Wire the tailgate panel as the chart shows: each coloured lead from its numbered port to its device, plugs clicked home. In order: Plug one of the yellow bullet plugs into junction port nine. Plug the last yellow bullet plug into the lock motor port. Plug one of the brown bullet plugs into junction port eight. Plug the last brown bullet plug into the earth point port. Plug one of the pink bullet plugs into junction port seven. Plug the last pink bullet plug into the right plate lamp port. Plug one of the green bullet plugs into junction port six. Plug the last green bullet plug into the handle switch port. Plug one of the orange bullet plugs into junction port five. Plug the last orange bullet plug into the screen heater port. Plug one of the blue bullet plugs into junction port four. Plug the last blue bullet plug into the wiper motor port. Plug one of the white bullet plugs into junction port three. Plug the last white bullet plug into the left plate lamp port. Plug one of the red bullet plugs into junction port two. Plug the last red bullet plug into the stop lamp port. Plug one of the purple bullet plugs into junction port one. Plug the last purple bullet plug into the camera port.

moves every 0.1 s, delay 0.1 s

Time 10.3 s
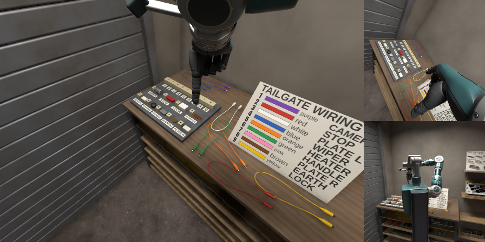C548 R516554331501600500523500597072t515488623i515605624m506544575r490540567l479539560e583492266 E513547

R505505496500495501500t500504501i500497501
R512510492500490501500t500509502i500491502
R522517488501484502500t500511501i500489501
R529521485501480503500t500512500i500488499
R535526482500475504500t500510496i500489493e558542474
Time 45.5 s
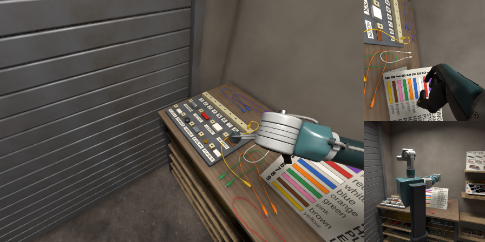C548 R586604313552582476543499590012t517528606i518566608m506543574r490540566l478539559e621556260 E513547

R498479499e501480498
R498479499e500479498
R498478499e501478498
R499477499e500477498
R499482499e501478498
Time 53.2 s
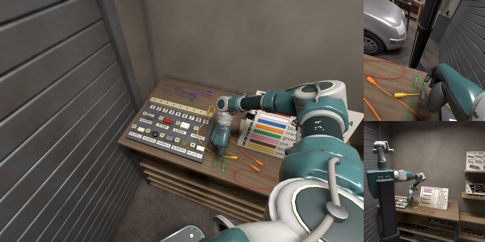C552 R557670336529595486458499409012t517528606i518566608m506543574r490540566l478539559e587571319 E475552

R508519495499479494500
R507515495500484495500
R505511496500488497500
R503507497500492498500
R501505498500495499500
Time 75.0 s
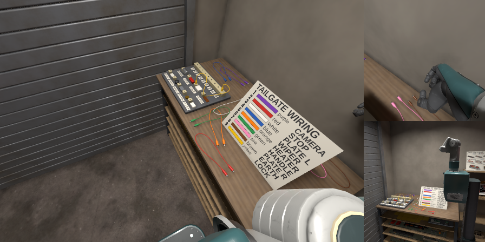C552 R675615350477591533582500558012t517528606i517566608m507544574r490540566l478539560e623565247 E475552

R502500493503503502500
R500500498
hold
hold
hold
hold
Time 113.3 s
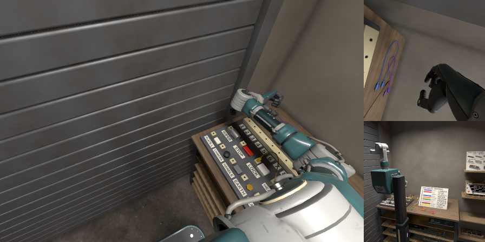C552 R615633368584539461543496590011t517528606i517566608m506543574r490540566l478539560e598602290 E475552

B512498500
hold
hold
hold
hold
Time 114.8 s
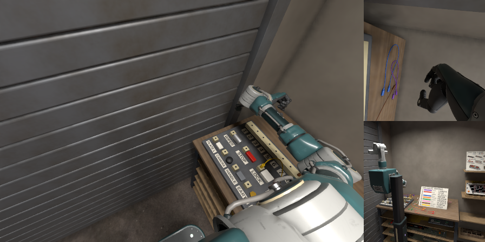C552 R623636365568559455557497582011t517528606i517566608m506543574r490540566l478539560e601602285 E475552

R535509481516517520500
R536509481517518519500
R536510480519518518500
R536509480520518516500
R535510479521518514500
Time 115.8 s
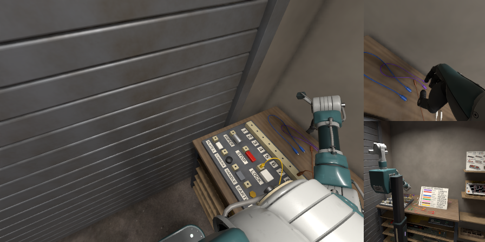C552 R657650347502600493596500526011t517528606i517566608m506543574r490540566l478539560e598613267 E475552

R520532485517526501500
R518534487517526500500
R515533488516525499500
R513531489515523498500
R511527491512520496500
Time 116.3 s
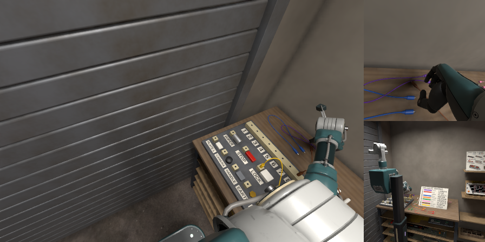C552 R667667342504597522598501481011t517528606i517566608m506543574r490540566l478539560e589620268 E475552

R509523493510517496500
R507517495508513497500
R505513495506509497500
R503507496503506498500
R500503498502503499500
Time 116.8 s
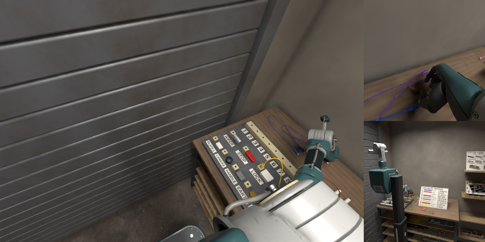C552 R672677339516593535591500458011t517528606i517566608m506543574r490540566l478539560e585622270 E475552

R500500499
hold
hold
hold
R499502503502500499500
R499507507504499498500
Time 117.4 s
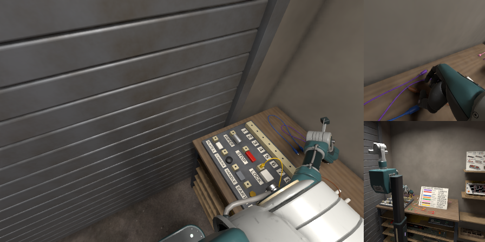C552 R672678340517592536590500457011t517528606i517566608m506543574r490540566l478539560e585623271 E475552

R499511511505499497500
R499514512506498496500
R500514511507498496500
R500514506506499497500
R500509503504500498500
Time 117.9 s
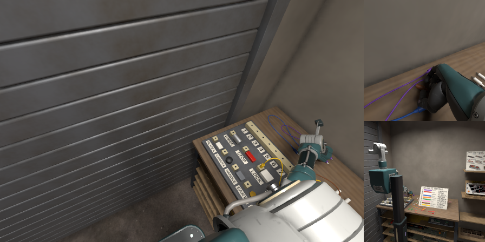C552 R673684345521587545591499459011t517528606i517566608m506543574r490540566l478539560e584622274 E475552

R499506501503500499500
R499503500
hold
hold
hold
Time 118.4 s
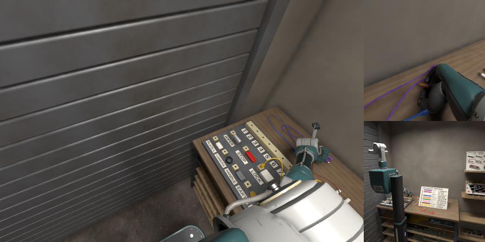C552 R673687346522585548591500459011t517528606i517566608m506543574r490540566l478539560e584622275 E475552

R500500499
R500501499
hold
hold
R498502499
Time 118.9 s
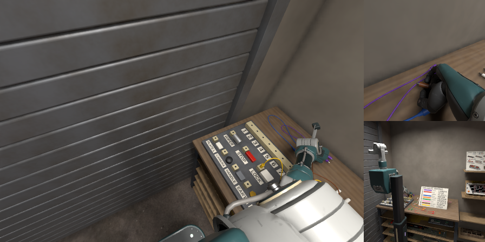C552 R673687346522585548591500459011t517528606i517566608m506543574r490540566l478539560e584622276 E475552

R498503499i500500499
hold
hold
hold
Rt500503501i500497501
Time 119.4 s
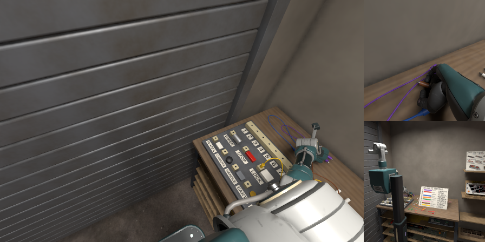C552 R673688347522585548591500459011t517528606i517566607m506543574r490540566l478539560e585621276 E475552

Rt500505501i500496501
R499502499i500495500
Rt500503500i501495500
Ri501495500
Ri501495500
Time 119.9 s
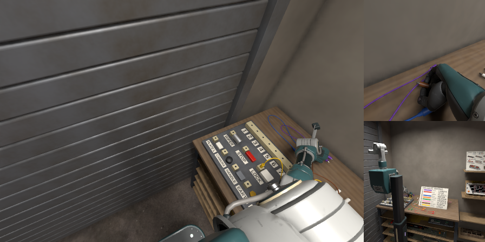C552 R674688347522585548591499459004t518533607i518561608m506543574r490540566l478539560e585621276 E475552

Rt499502500i500497500
Rt500500499i500499499
Rt500507496i501492496m500500498r500500498l501500498
Rt501513493i502486492m500500497r500500497
Rt501516491i503483490m500500497l501500497
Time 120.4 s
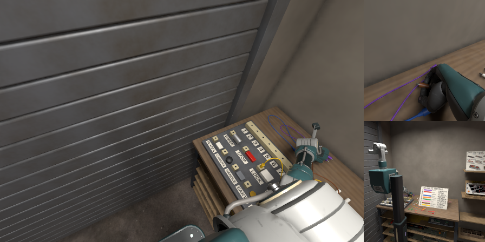C552 R674688347522585548591499459001t518535605i519558607m507543573r490541565l479540559e585621276 E475552

Rt502516491m500500497r500500497
Ri497487492m500500497r500500497l500500498
R498501499t503516491i501485491m500500497r500500497l500500498
Rm500500497r500500497l500500498
Rt502517491m500500497l500501498
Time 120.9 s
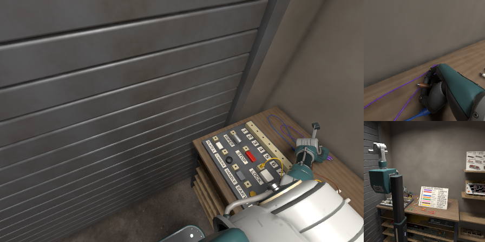C552 R674688347522585548591499459000t518535605i519556606m507543568r490540560l479540555e585621276 E475552

Rm500500497r500501497l500501498
hold
Rm500501498l500501498
Rm500501498r499501498l500501498
R498500498
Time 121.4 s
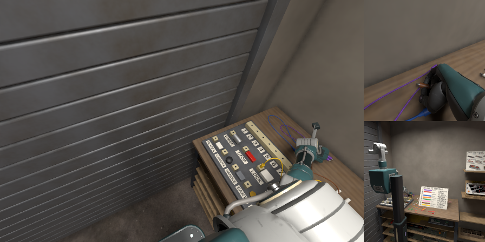C552 R673688347522585548591499459000t517535606i519556606m507544564r490542557l478542552e585621276 E475552

R498492498499499501500
R498480498497496501500
R497464498494493502500t503516491i503485492m500501499r500502499
R494454496491489503500t502513493i502488494e513497480
R484449493487484504500t502511495i502489495e516496474
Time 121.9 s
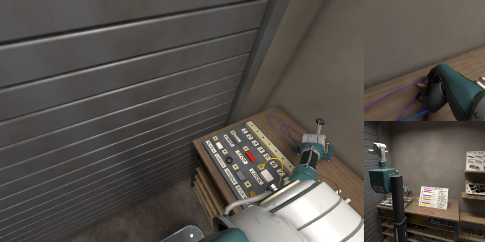C552 R672676346515589543595499467001t517535606i520556607m507545562r490543556l478542551e586622270 E475552

R473449488483479504500t502513493i501488493e517495470
R464455485481476503500t503515492i500486492
R460462483480475502500t503517490i502484490
R456472481479476500500
R452480479479476499500
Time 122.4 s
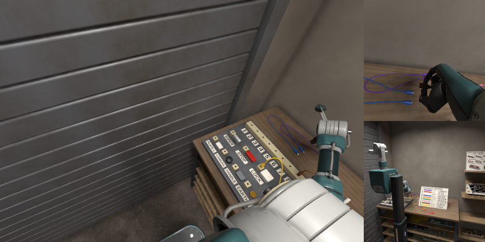C552 R654655337501599514600499506001t516535606i519556607m507545562r490543555l478542551e593620254 E475552

R448489477479476497500e509492472
R445494476479477496500e508491473
R443497475478478493500e507491476
R442498475478479491500e507491481
R442499475478480490500e508491486
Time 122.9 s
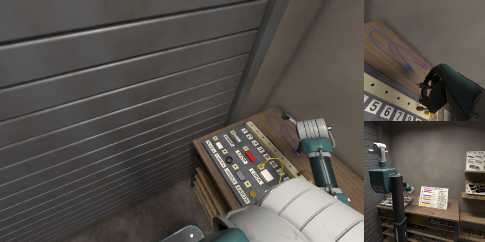C552 R627651324512597479589499545001t516535606i519556607m507545562r490543555l478542551e596616240 E475552

R442499475479481488500e510490492
R442499475480481486500
R443499475480481485500
R450500477483484486500
R459500481487487487500e494507506
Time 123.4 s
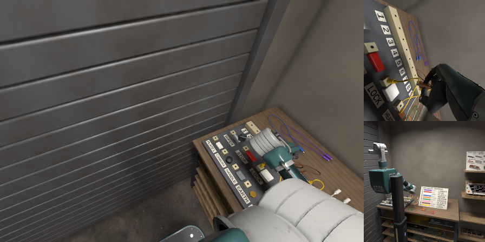C552 R599650310547577457568499573001t516535606i519556607m507545562r490543555l478542551e600612240 E475552

R464500483489489488500e467528491
R461501481489488487500e449538481
R455501478489487485500e448533477
R457504479490486484500e457522478
R465511482491488485500e464514478
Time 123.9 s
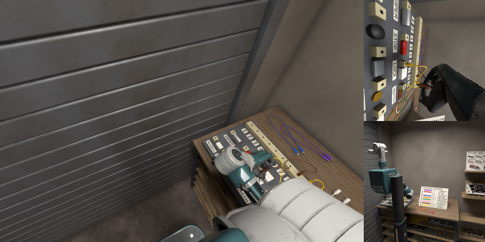C552 R582649301571557458552500586001t516535606i519556607m507545562r490543555l478542551e580626232 E475552

R478518488493491489500e470508479
R489520494496495494500e476505482
R496517498499497497500t502513493i503488493e484503488
R498511499t501508496i502492496l500501499e493501495
R499505500l500500499
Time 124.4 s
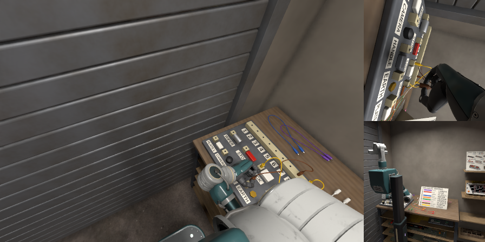C552 R576657298580546462543500590001t516535606i519556607m507545562r490544555l478542551e569629225 E475552

R499502500500500500500
Ri501492496
hold
hold
hold
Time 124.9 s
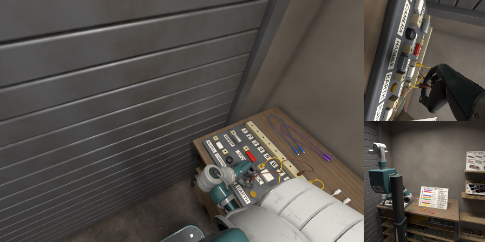C552 R576657298580546462543500590001t516535606i520557608m507545562r490544555l478542550e569629225 E475552

hold
R499500500
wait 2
R499501500
R500504500502500497500
R501507501504499495500
R501510501505499493500
R502513501506500492500
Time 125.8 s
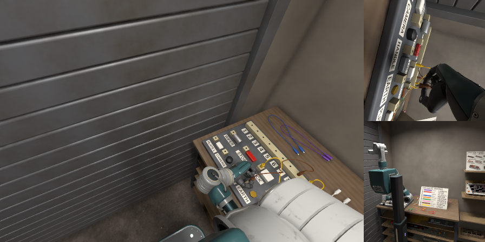C552 R577660299583542464542493590001t516535606i520557608m507545562r490544555l478542550e569629225 E475552

R501514501507501491500
R501513501507500491500
R501512500
R500511499
R499509499
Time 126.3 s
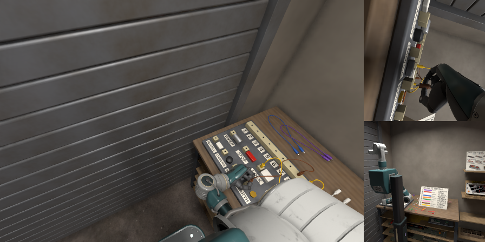C552 R578666299588536467541481589001t516535606i520557608m507545562r490544555l478542550e568630226 E475552

R499508500
R499508500
R499507500
R499505499t503509496i501490495l501500501
Rt504511495i501489494
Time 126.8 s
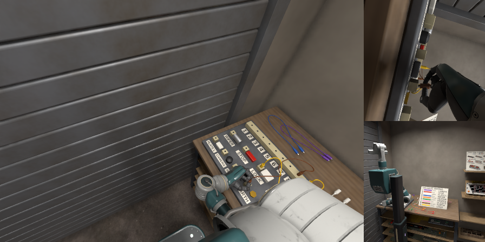C552 R578670300588536468541481589000t514535605i519556608m507545562r490544555l478542550e567630227 E475552

Rt505513494i502487493
Rt505515492i503486491
Rt505517491i503485490
R499501499500501501500i503484490
R500502499501501503500
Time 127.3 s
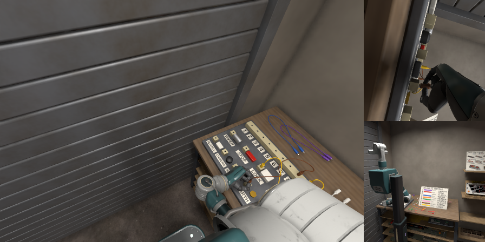C552 R578670300587536467541481589000t514536605i519556608m507545562r490544555l478542551e567630227 E475552

R500503499502500503500
R500505499502500502500
R499506499501500502500
R499508499
R499509498
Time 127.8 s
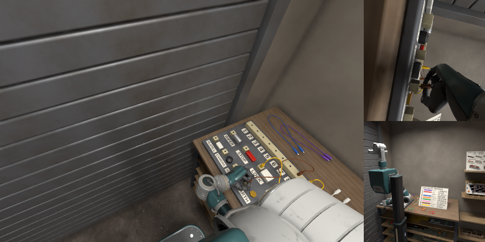C552 R578671300586541468542480588000t512536605i519556608m507545562r490544556l478542551e567630226 E475552

R499509498
R499509498
R499508498
hold
hold
R499503498
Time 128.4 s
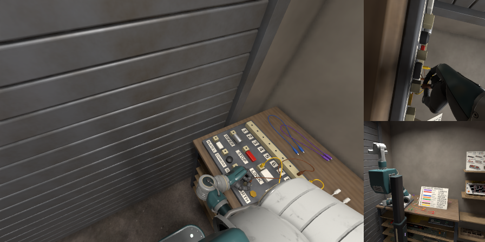C552 R578671300586541469542479588000t510537604i519556608m507545562r490544556l478542551e567630226 E475552

R499499498497500500500
R499491498496500501500
R499483497494499503500
R499477497491499505500t506515492i502485490e510495498
R499477497489499506500t506511495i502489493
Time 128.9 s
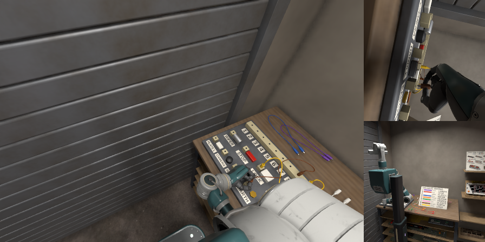C552 R578665299584543466542489590000t513536605i520556608m507545562r490544556l478542551e569629224 E475552

R499482499491499506500t506509497i501491495
R499488499494500504500t505510496i502490495
R499493499497500502500t504510496i502491495
Rt503509496
R499499499499500500500
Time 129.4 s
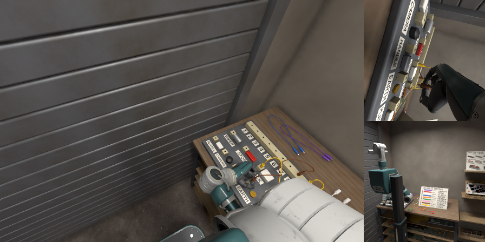C552 R578660298581544462542501591001t515535606i519557608m507545562r490544556l478542551e570628224 E475552

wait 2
R499500500
R499501500
R499505500503500499500
R498509501505500497500
R497514501507500496500
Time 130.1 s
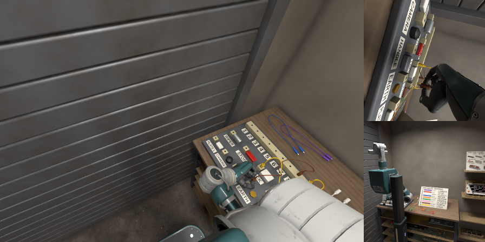C552 R578661298581544463542499591001t515535606i519556608m507545562r490544556l478542551e570629224 E475552

R497515502507500495500
R498514501505500497500
R499512500
R499510499501500500500
R499508499
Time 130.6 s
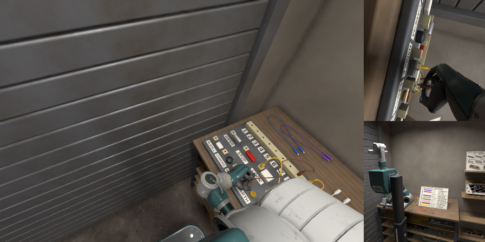C552 R577668299584543466542490590001t515535606i519556608m507545562r490544556l478542551e568629225 E475552

R499507500
R499507500t502509496i501491495
Rt502510495i501490494
Rt503512494i502489493
Rt504513493i503487492
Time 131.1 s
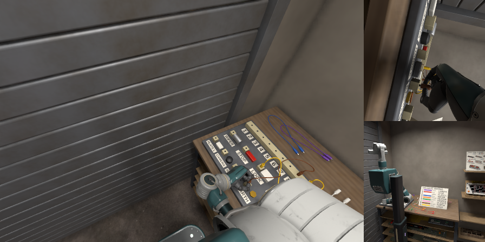C552 R577670300584543466542489590001t513535606i518557608m507545562r490544556l478542551e567630225 E475552

Rt505515493i503485491
Rt506516492i502484490
R499502498500500501500t507518491i504483489
R499502498501500504500
R500502498502500505500
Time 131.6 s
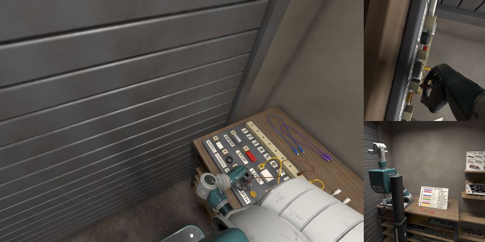C552 R577671299583544467542489590000t513536605i519557608m507545562r490544556l478542551e568629224 E475552

R500502498502500505500
R499504498502501504500
R499505499501500503500
R499507499501500503500
R499508498
